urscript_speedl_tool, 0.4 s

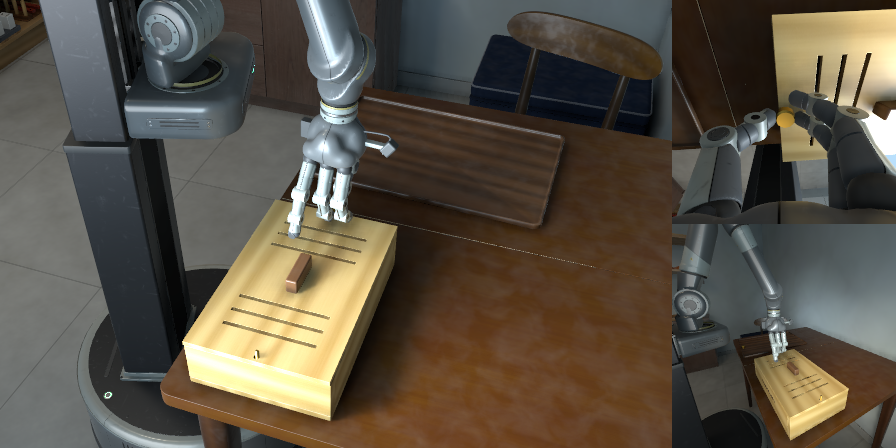R 3 815 1033, -3 100 -3, -41 -5 -91, 22, tips 0 -22 175, 30 14 176, 0 23 178, -30 95 176. Base. Camera 936, 0 64 77, 100 -1 0

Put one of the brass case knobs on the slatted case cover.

speedl(in_tool([0.003, 0.004, 0.001, 0.04, -0.09, 2.11]), a=5)
rq_move(241)
set_thumb([0.000, -0.012, 0.001])
set_index([0.000, 0.009, 0.005])
set_middle([0.000, 0.012, 0.004])
set_ring([0.000, 0.005, -0.003])
set_base([0.000, 0.000, 0.000])
